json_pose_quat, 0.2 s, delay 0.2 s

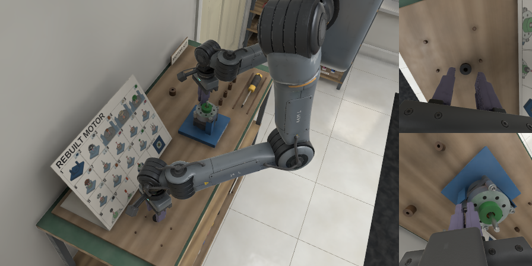R 308 -30 124, 1 0 -100, -84 54 0, 7. L 252 408 58, 0 0 -100, 91 -41 0, 37. Base. Camera -37 849 1087, 23 -59 -78, -90 -44 6
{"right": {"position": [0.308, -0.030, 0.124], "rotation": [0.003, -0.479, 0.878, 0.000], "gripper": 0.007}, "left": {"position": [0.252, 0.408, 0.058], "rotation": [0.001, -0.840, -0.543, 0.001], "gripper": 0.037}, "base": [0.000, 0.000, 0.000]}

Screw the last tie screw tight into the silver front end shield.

{"right": {"position": [0.308, -0.030, 0.125], "rotation": [0.003, -0.148, 0.989, 0.000], "gripper": 0.022}}
